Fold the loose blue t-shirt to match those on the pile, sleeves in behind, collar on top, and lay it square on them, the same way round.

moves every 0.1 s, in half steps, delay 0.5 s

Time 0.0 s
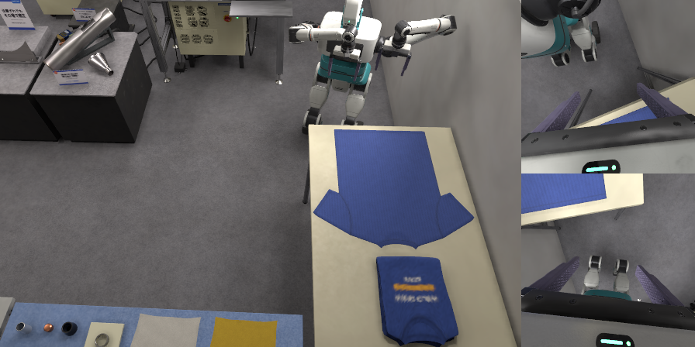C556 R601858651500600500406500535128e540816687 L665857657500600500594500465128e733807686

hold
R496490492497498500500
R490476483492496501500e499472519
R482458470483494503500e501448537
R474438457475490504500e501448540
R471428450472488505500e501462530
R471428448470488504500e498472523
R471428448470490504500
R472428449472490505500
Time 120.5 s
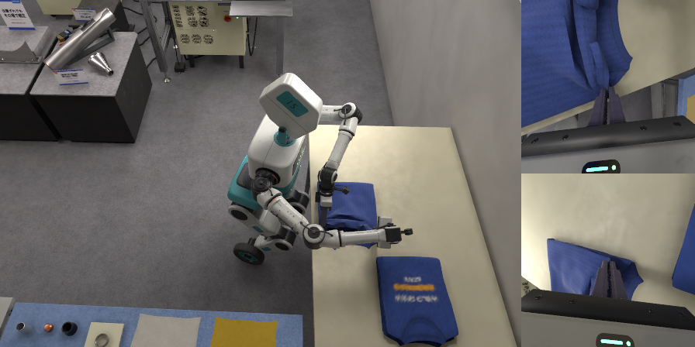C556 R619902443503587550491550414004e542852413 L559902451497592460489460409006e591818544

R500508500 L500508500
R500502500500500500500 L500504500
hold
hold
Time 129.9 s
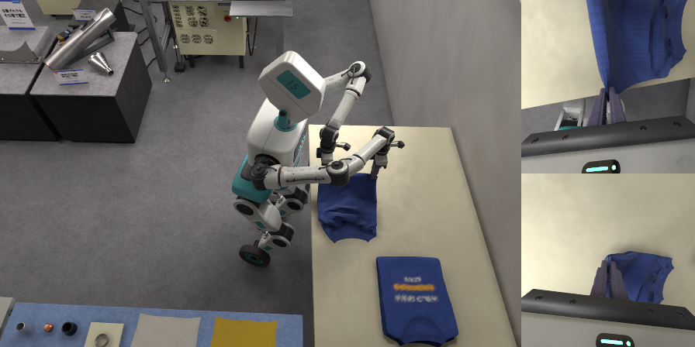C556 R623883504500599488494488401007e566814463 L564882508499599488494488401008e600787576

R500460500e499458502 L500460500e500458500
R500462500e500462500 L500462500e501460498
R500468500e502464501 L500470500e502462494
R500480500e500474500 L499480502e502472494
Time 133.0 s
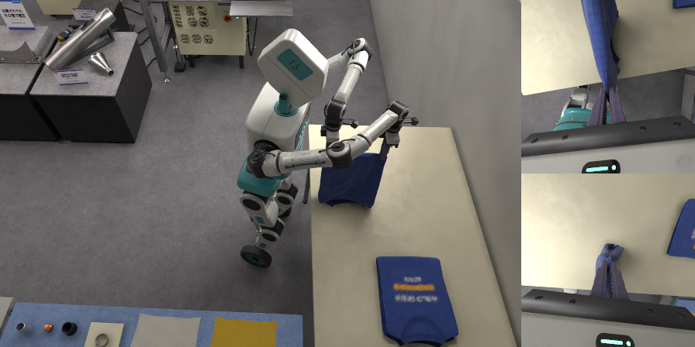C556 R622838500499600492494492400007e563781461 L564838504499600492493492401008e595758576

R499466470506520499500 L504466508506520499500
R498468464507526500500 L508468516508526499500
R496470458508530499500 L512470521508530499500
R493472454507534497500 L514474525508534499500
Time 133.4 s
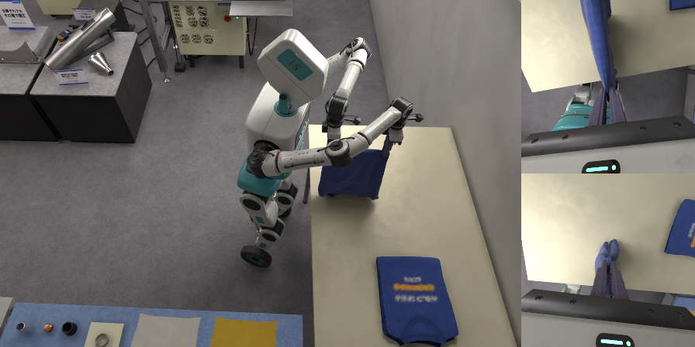C556 R622829498499600496492496400007e561778460 L563829502500600497492496400008e592756574

R491476457507536497500 L516476526508536496500
R489482463507536497500 L519482525508536496500
R488488465507534497500 L520488524507534497500
R486492468507532497500 L521492522505532496500
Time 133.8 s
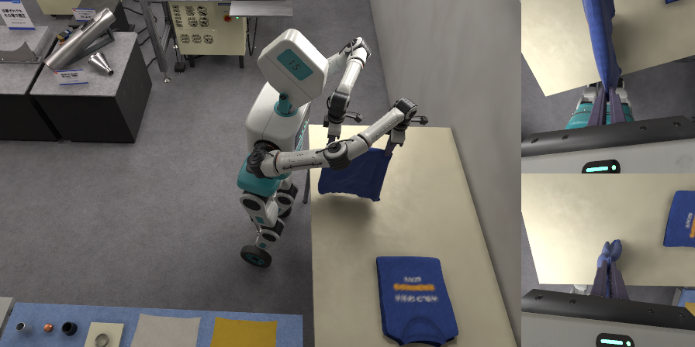C556 R622821491500600501479501402007e559775455 L564821504500600501478501402008e591755573

R486492471505530496500 L521492522505530496500
R484492471504530498500e472490463 L522494521505530496500
R482494473504530498500 L523494519505530496500e504502515
R480496476504530498500 L525496520503530495500e495494521
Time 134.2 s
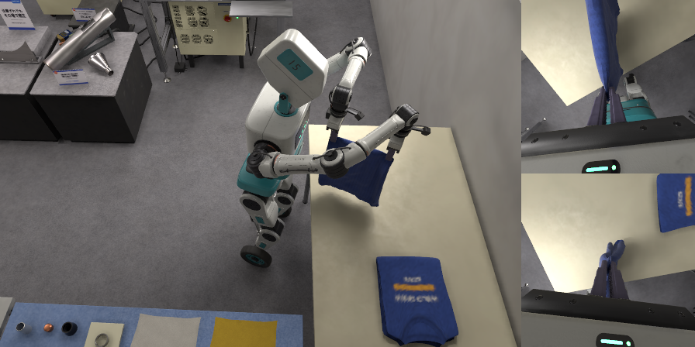C556 R620816482503600506453507412007e555773444 L568816509504600506453507412007e593756575

R479496478502530497500 L526496518503530495500e493492524
R478496479502530497500 L527496517503530495500e498496520
R479496481502530497500 L528496515503530495500e497496522
R478496482503530495500 L530496514502530497500e494494525
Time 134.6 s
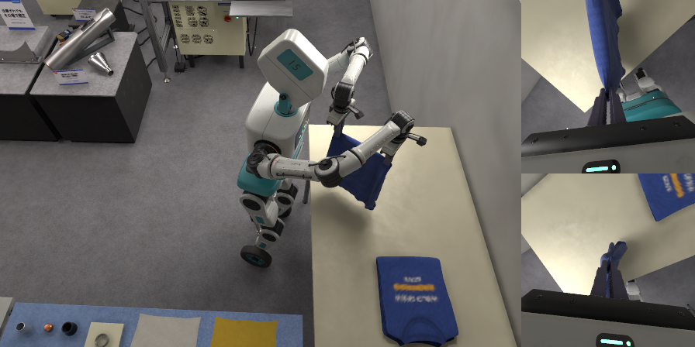C556 R617814475508599509434512426007e549772435 L573815514508599509434512426007e595758577

R474496484502530497500 L530496514502530497500e499500522
R473498486502530497500 L528498512503530495500
R474498489502528497500 L528500510502530494500
R472500490502528497500 L529498508502528494500e499502522
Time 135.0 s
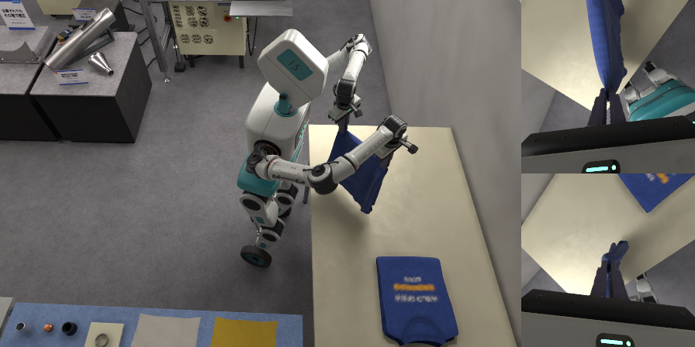C556 R612814470513599509419516443007e542770427 L579814518513599509419516444007e594757582

R471500492503528495500 L529498508502528494500e493494524
R470498494502528494500 L527498507502528494500e498500523
R471498496501528496500 L527500504502528494500e505510521
R471500499501528496500 L527500504501528496500e509514519
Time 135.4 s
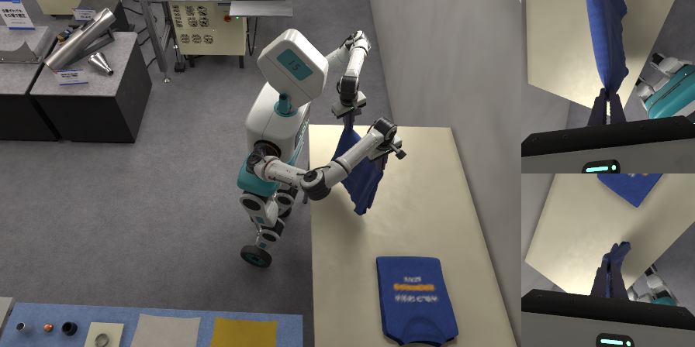C556 R607813466518598507409519464007e535769421 L585813521518598507409519464007e595758587

R471500499501528496500 L528500502499528494500e508514520
R472498502501528496500 L526500501500528493500
R470500504501528496500 L524500500500528493500
R471500506501526496500 L524498500499526494500
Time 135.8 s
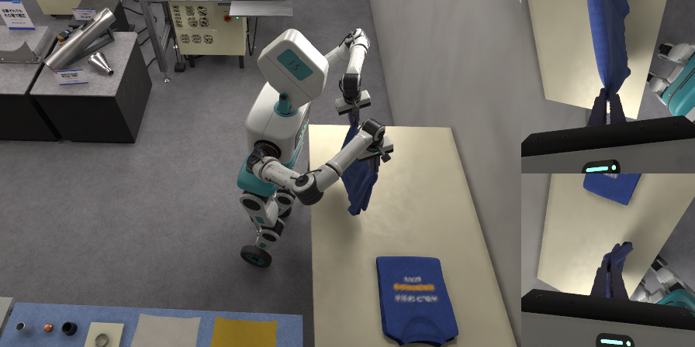C556 R601813464524597504404524484007e528768417 L592813523523597504404524485007e595758592

R473500508501524496500 L523498499499524494500
R475498507500522497500 L518500498499522494500
R479500505500520497500 L515500496498518496500
R483500507500516497500e488484506 L514500498500516497500
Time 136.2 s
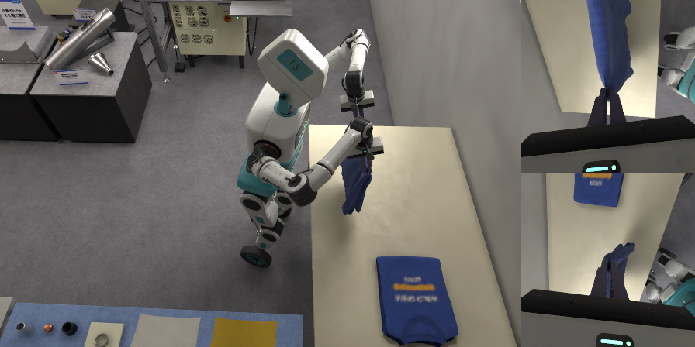C556 R594813465528596498404528505006e523766415 L598813523528596498404528506007e596761596

R484500506500512497500 L511500498500514497500
R487498505500510497500 L508500499500510497500
R490500503498510499500 L507500497500508497500
R495500504 L504498498500506497500
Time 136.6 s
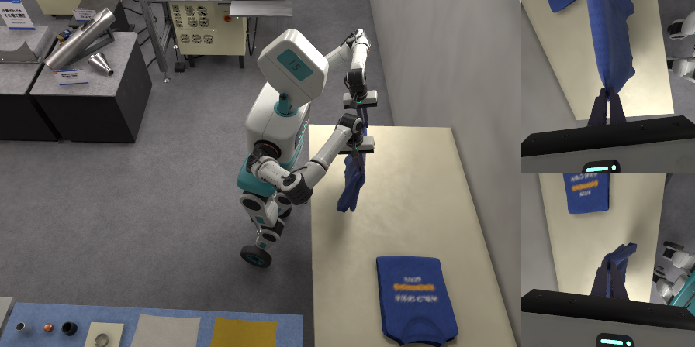C556 R588813466530595493408531523006e520763415 L603813523531595492408532523007e598765600

R496500502500504500500 L503498500498504499500
hold
hold
hold
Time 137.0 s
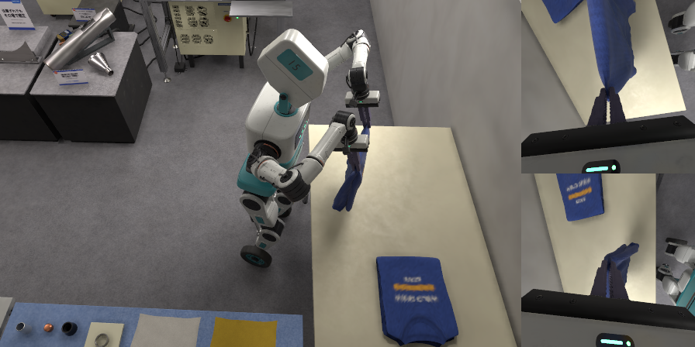C556 R585813467532594489411534532006e518761416 L605813522531594489412534532007e599767602

hold
hold
hold
L500500500
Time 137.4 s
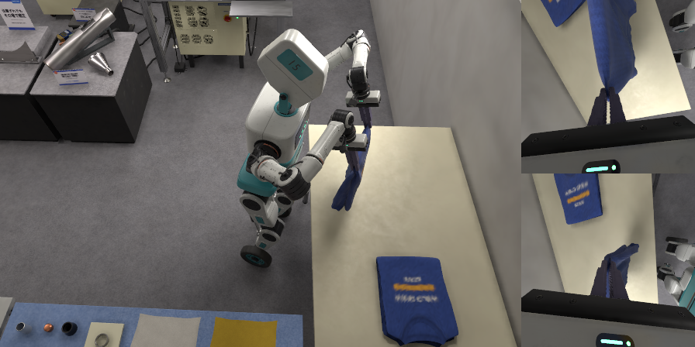C556 R584813468532594487413534535006e518760417 L606813522532594487413535535007e599767603

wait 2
B500500498
B499500492
B497500484
B496500476
B495500468
B494500460
B492500452
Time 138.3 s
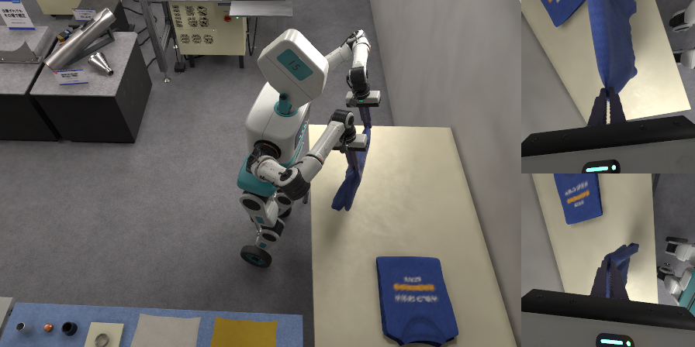C556 R584813467532594487413534535006e517760417 L606813522532594487413535535007e599767602

L498500499 B491501446
B490501440
B490501435
R498500499 B489501430
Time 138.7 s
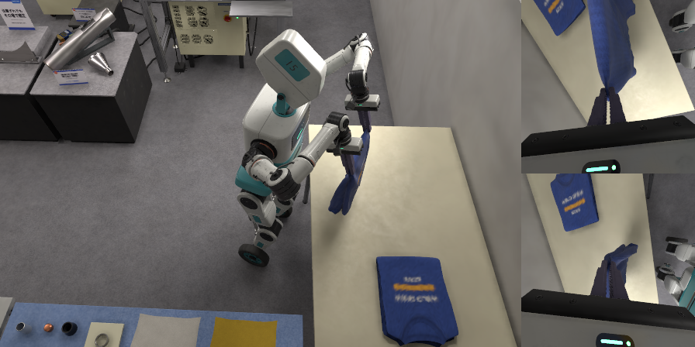C556 R577813462531594485415534541006e508760416 L603813515531594484416535541007e602767596

L498498499 B488501427
L498498499500502500500 B488500424
B488500421
B488501419
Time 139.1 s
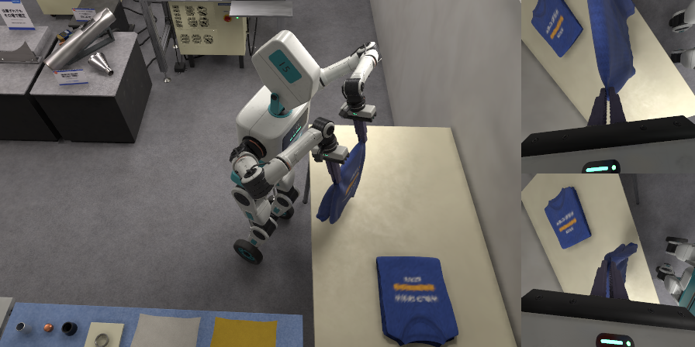C556 R561813453528594480423534554006e485760419 L596813500528594480424534554007e608767580

B487501419
R499498502 B487501420
B487501422
B488501424
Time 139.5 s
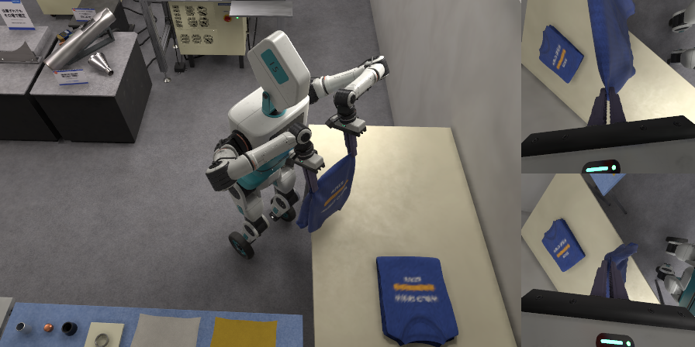C556 R537813443523594474438534570006e455760428 L581813482522594474438534571007e611767557

B489501426
B489501430
B489501435
B490500441
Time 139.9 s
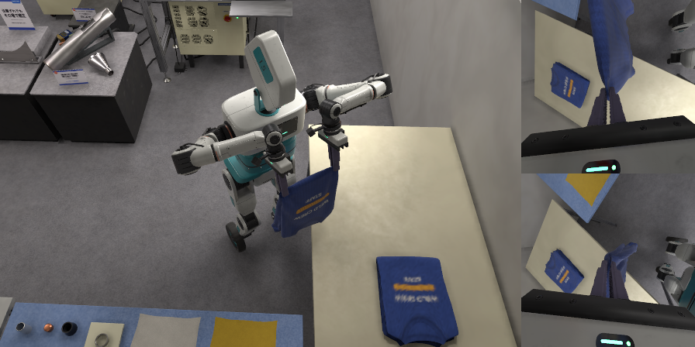C556 R509813440516594470457534584006e425760445 L561813466515594469458534584007e609767532

R502500501 B492500447
B493500453
B494501460
L502500501 B495501468
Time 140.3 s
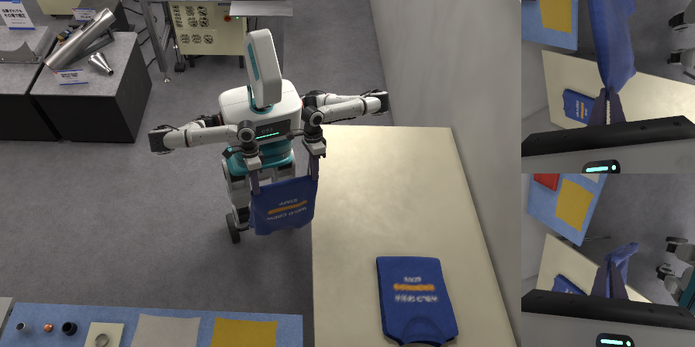C556 R483813443508594467477534591006e403760467 L540813457508594467478534591007e602767509

R503498500 B496500476
L503500500500500500500 B497500484
R501500498 B499500493
B503500499
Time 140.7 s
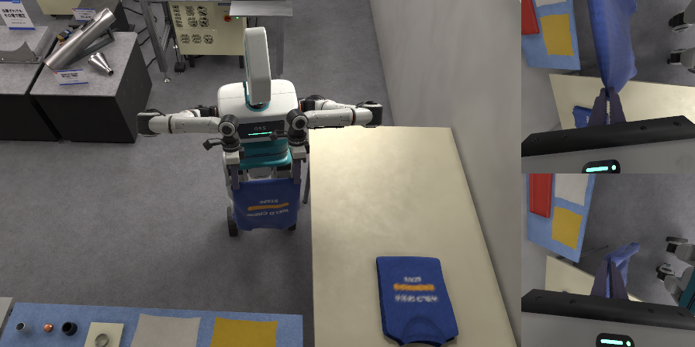C556 R465813449503594466493534594006e390760486 L523813453502594466494534594007e593767495

B511500501
L501500498 B521500500
B531500500
B540500500
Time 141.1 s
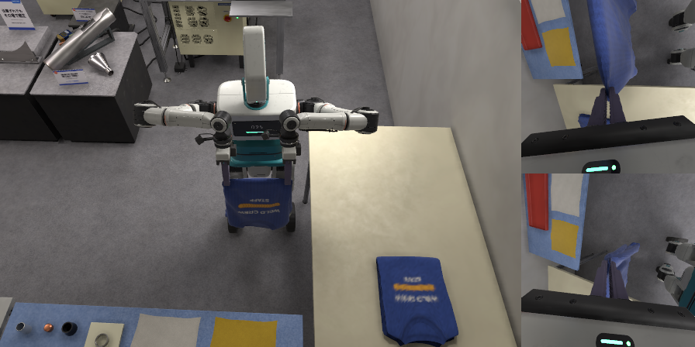C556 R457813453500594466500534594006e385760496 L516813453499594466501534594007e588767488

B548500500
B554500500
B559500500
B563500500
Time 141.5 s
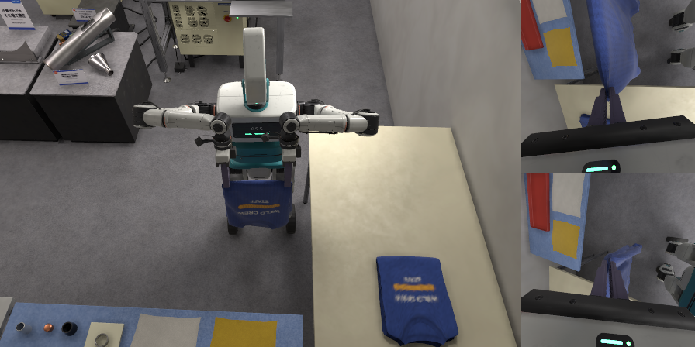C556 R457813449500594466500534594006e386760491 L516813449499594465501535594007e588767484

B566500500
B567500500
B566500500
B563500500
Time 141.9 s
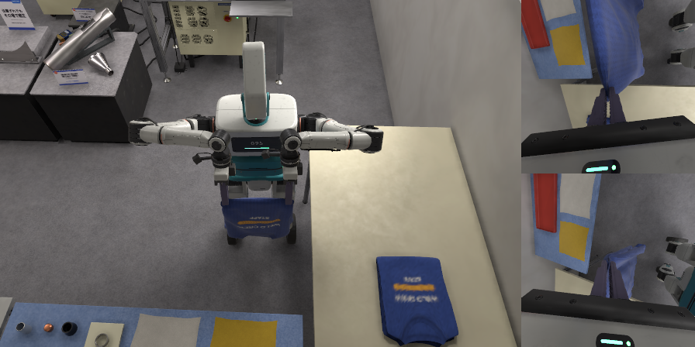C556 R457813428500594466500534594006e385760471 L516813428499594466501534594007e588767463

B559500500
B555500500
B549500500
B541500500
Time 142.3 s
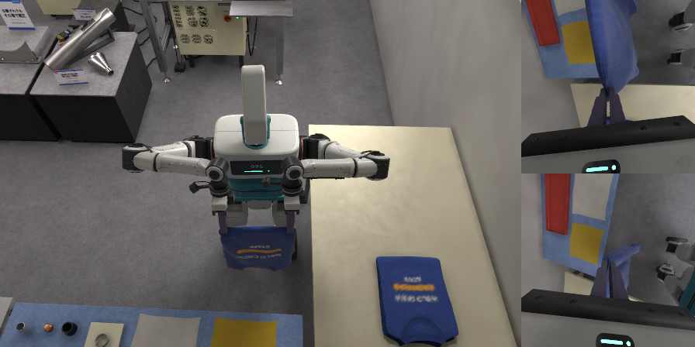C556 R457813399500594466500534594006e385760442 L516813398499594466501534594007e588767434

B532500500
B523500500
B514500500
hold
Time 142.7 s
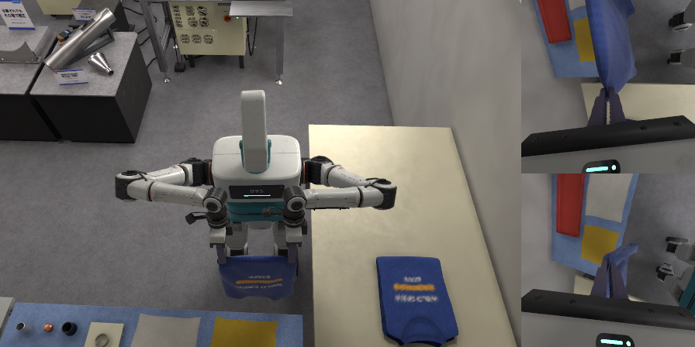C556 R457813372500594466500534594006e385760415 L516813371499594466501534594007e588767407

R499498504498500499500
R499498504
hold
hold
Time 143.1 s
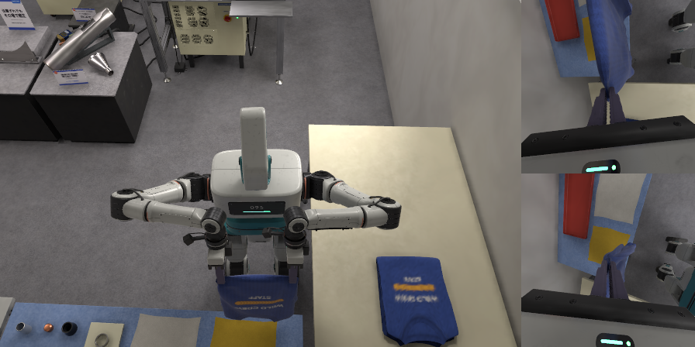C556 R457813356500594466500534594006e385760400 L516813356499594466501534594007e588767392

hold
hold
hold
hold
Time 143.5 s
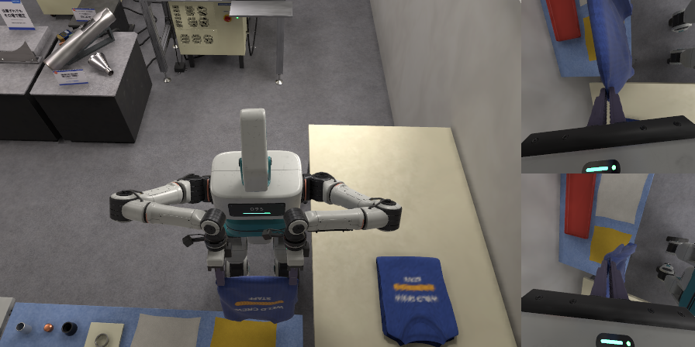C556 R457813356500594465500535594006e385760399 L515813355499594466501534594007e588767391

hold
hold
hold
hold
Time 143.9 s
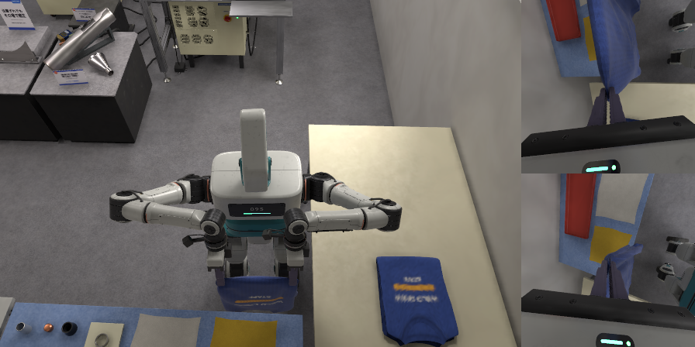C556 R457813356500594465500535594006e385760399 L515813355499594466501534594007e588767391

hold
hold
hold
hold
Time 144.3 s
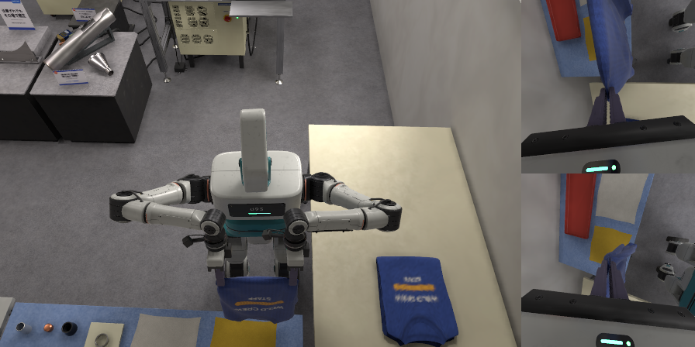C556 R457813356500594465500535594006e385760399 L516813355499594466501534594007e588767391

hold
hold
hold
hold
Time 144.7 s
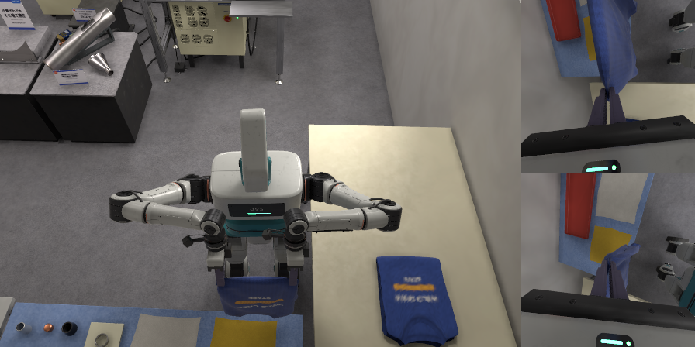C556 R457813356500594465500535594006e385760399 L516813355499594466501534594007e588767391

hold
hold
hold
hold
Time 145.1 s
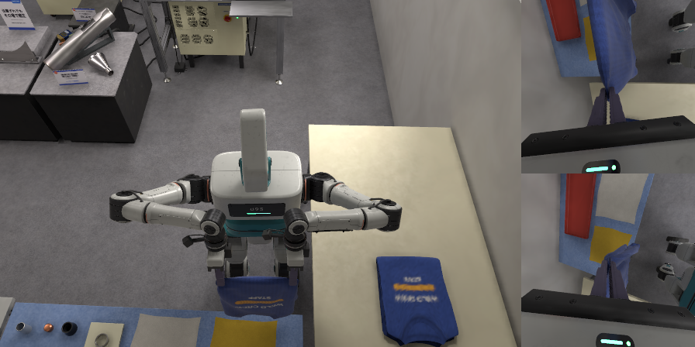C556 R457813356500594465500535594006e385760399 L516813355499594466501534594007e588767391

hold
hold
hold
hold
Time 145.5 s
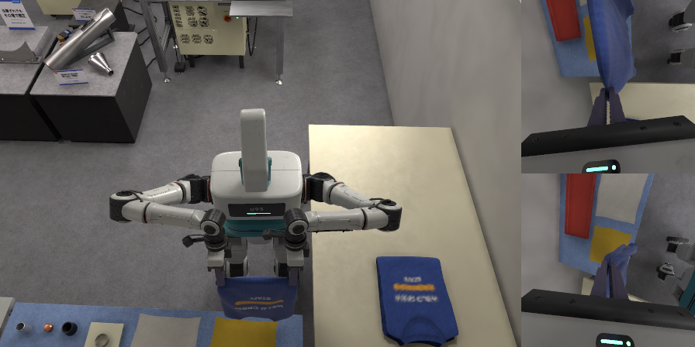C556 R457813356500594465500535594006e385760399 L516813355499594466501534594007e588767391

hold
hold
hold
hold
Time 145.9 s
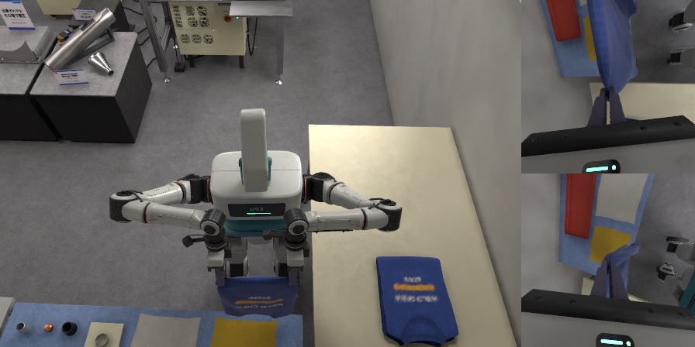C556 R457813356500594465500535594006e385760399 L515813355499594466501534594007e588767391

hold
hold
B500500503
B501500510
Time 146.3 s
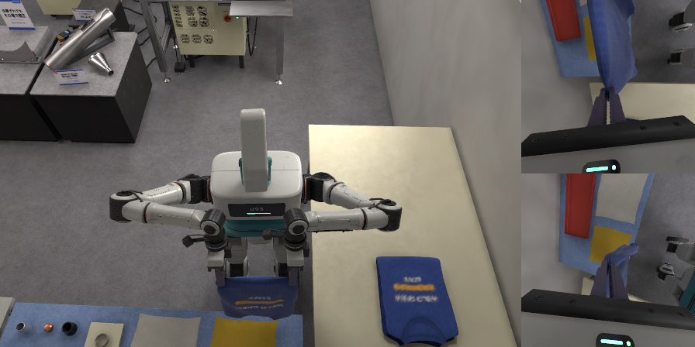C556 R457813356500594465500535594006e385760399 L515813355499594466501534594007e588767391

B503500519
B505500527
B507500535
R501500498 B508500542
R503500500 L502500501 B509501549
B510501555
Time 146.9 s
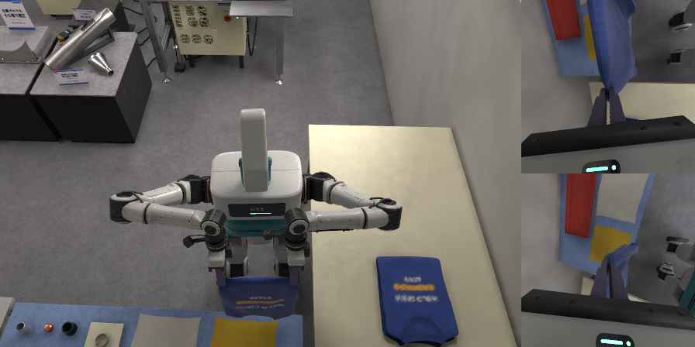C556 R458813355501594465499535594006e385760397 L517813355500594466500534594007e589767392

B511501561
B511500566
B512501571
L502500501 B513501575
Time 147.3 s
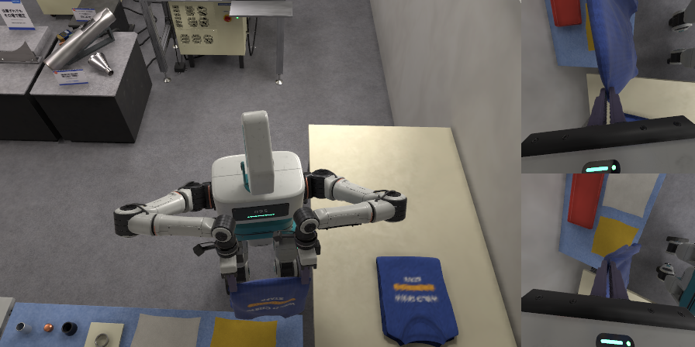C556 R469813350504594466489535593006e392760384 L527813356503594466490534593007e595767400

L504500501500498500500 B514501577
R503500500500498500500 B514501579
B514501580
B514501580
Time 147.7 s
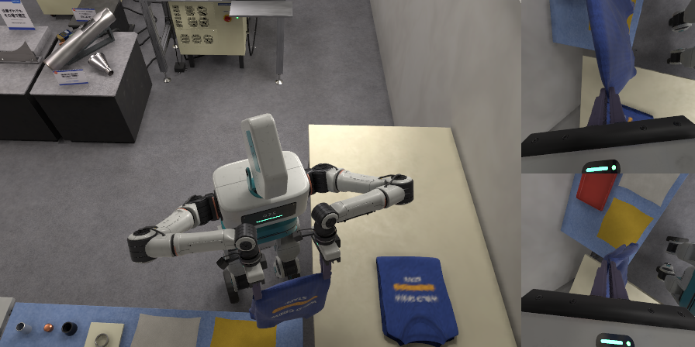C556 R490813343510594467472534590006e408760363 L546813361510594467473534590007e604767417

B514501580
B514501579
B513501576
B513501572
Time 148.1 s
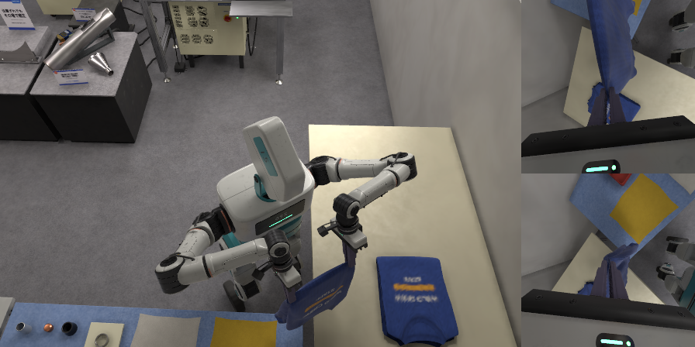C556 R517813341518594471452534580006e433760341 L568813372517594470452534581007e611768440

R497498500 B512501568
L498500499 B511501563
B510500558
B509500552
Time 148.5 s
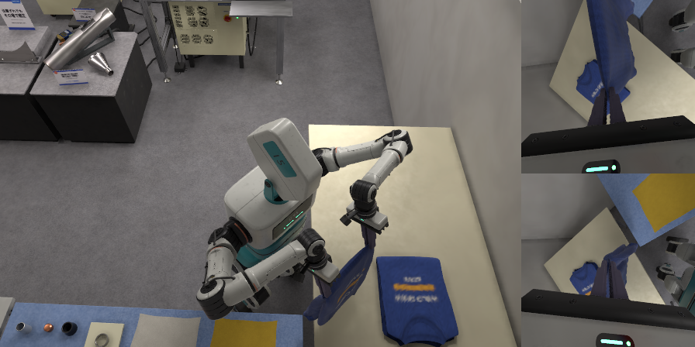C556 R545813346525594476433534566006e464760325 L587813388524594476434534566007e612768465

B508500545
B507500538
B506500531
R498500499 L498498499 B504500522
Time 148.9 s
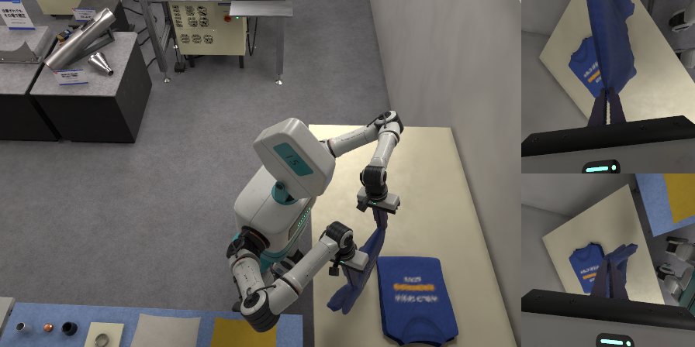C556 R568813356529594482421534550006e493760318 L599813405529594481421534551007e608768486

B502500514
hold
L498500499500500500500
R498500499
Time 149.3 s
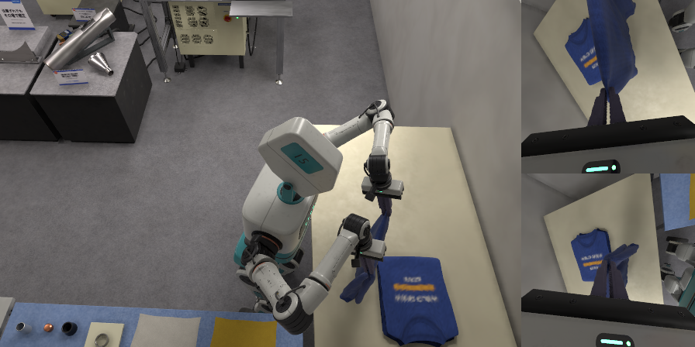C556 R581813365531594486414534538006e513760316 L606813418531594486415534539007e602767499

L501500498
hold
hold
hold
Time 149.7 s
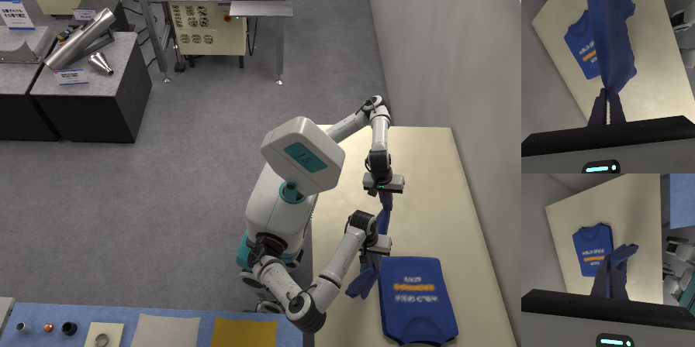C556 R586813368532594488412534534006e519760317 L607813423532594487413534535007e600767503

hold
hold
hold
hold
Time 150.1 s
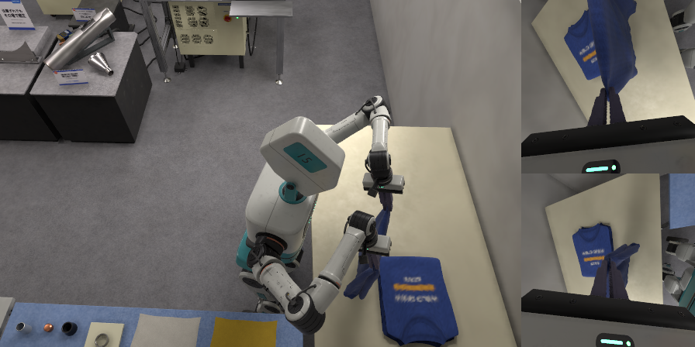C556 R585813368532594488413534534006e519760316 L607813422532594487413534535007e600767503

hold
hold
R501500498500502500500 L504500498
R502500494498504499500 L507500493500502497500
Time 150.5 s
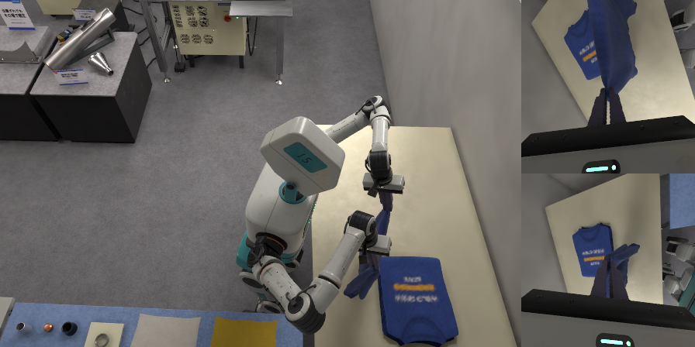C556 R585813368532594488413534534006e519760316 L607813422532594487413534535007e600767503

R502500490498508496500 L515500486499506494500
R503500485499510494500 L522500479500508493500
R505500482499512492500 L531500470500510490500
R509500477497514490500 L536500462499514487500
R511498474497516490500 L543498457497516483500
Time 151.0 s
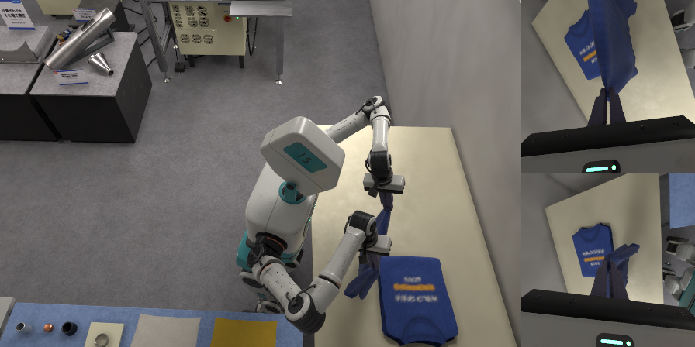C556 R585813367532594487413535535006e519760316 L608813422532594487413535535007e600767503

R510498472495520489500 L546498452495518482500
R511498471494520488500 L550500447494518484500
R514500473494520488500 L550500447494518484500
R514500473495520489500 L548500446495518482500
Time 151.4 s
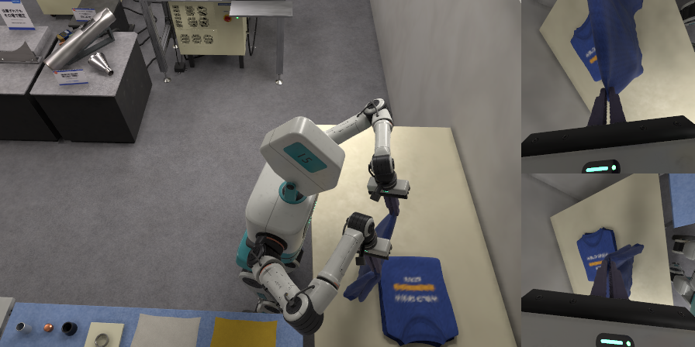C556 R586813364536592483418539542006e518760316 L613813416537592484418540541007e601768500

R513500475494520488500 L548498446493518483500e506508485
R513500475494520488500 L546498445492518484500
R514498476492520490500 L545498446492518484500
R517498475492520490500 L545498443490518483500
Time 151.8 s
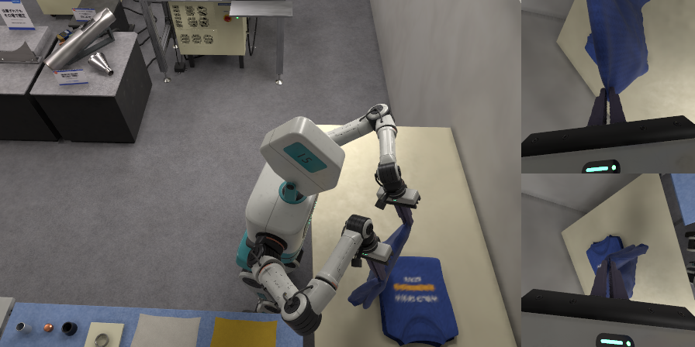C556 R589813358540588474429547552006e516759316 L624813405545586477430550551007e604770495

R516500477492520490500e511486520 L545500443490518483500
R516500477490520490500 L543500442489516485500
R518498478490520490500 L543498442488516486500
R518500478491520491500 L541500441488518486500
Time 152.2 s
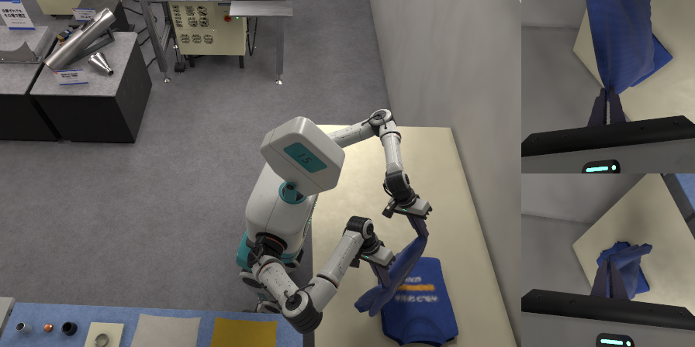C556 R592813352542583464442555560006e517758317 L634813393551579466444560557007e605772490

R518500478491520491500 L541500441488518486500
R519500479489520492500 L541498441486516488500
R521500481489520492500 L540498440486516488500
R521502481490520493500 L540500440485516487500
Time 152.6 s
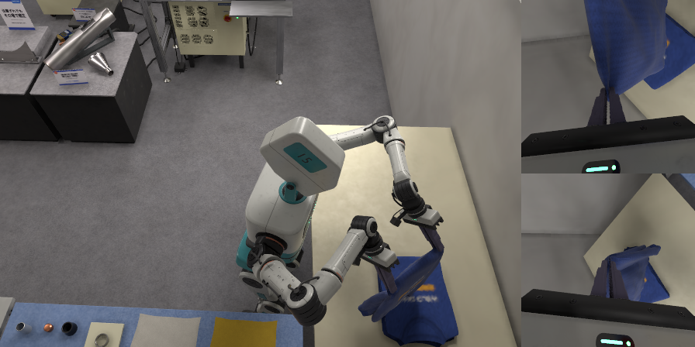C556 R596813347541577452455563563006e520756321 L644813380554571454458570558007e608777486

R521504481490520493500 L538504439484516488500
R524506480487520494500 L538504439484516491500
R524506480487520494500 L537506438484518491500
R525508481489518495500 L537506438484516491500
